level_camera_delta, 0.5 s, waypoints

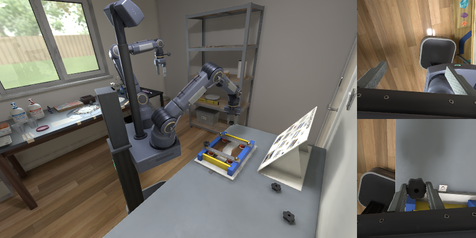R 345 551 1013, 0 100 0, 85 0 -52, 34. L -152 239 1315, 0 100 0, 52 0 -86, 110. Base. Camera 653, -3 44 90, 100 6 0

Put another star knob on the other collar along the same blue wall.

R466469465500408500467 L500500500500500500500 B500500500
